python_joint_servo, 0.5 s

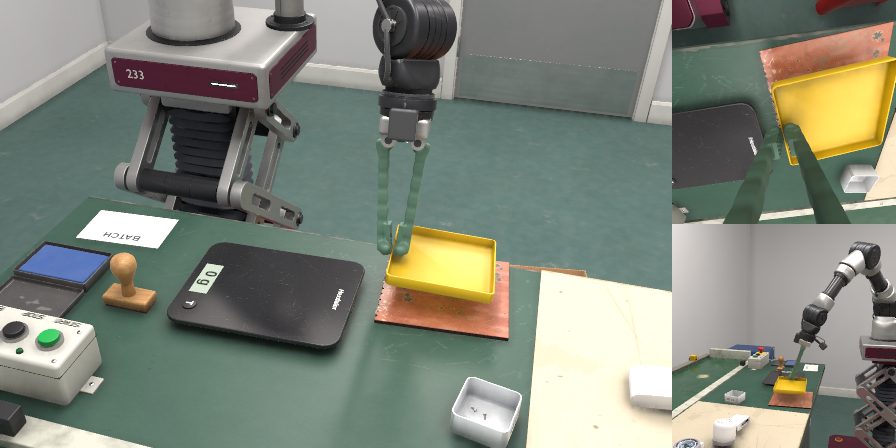R joints -67 52 -18 94 -2 24 53, 446 463 76, 31 2 -95, -9 100 -1, 2. Torso joints 183. Camera 1175 599 588, -80 -23 -55, -28 96 0
arm.servo_j([-1.162, 0.899, -0.322, 1.638, -0.029, 0.426, 0.919])
arm.gripper.move(0.002)
torso.move(0.183)

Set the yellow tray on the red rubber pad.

arm.servo_j([-1.184, 0.983, -0.318, 1.628, -0.012, 0.364, 0.947])
arm.gripper.move(0.000)
